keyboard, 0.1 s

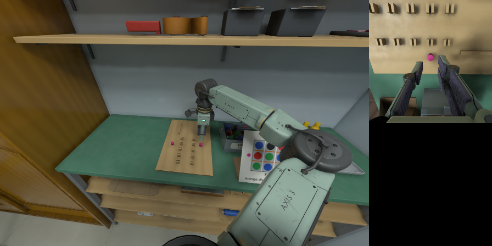R 87 441 490, 1 100 0, 11 0 99, 30. Base. Camera 527, 0 60 80, 100 0 0

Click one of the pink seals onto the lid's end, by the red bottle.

-
